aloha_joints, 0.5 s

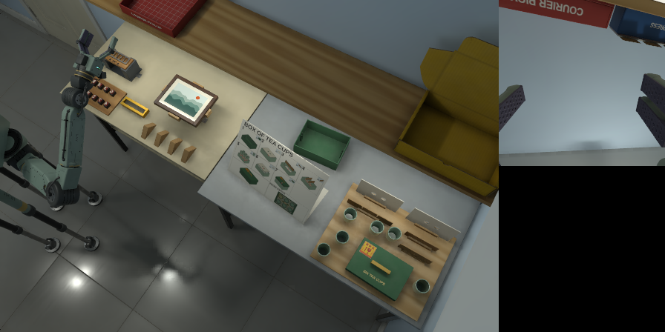R joints 47 103 -49 106 94 -20 8, 705 250 603, 43 87 24, -85 48 -21, 120. Torso joints 609. Base. Camera 1239 -801 1763, -4 39 -92, 100 -7 -7
[0.817, 1.802, -0.863, 1.846, 1.637, -0.357, 0.140, 1.00, 0.609, 0.000, 0.000, 0.000]

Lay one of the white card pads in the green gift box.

[1.093, 1.826, -0.913, 2.021, 1.635, -0.965, 0.223, 1.00, 0.609, 0.000, 0.000, 0.000]
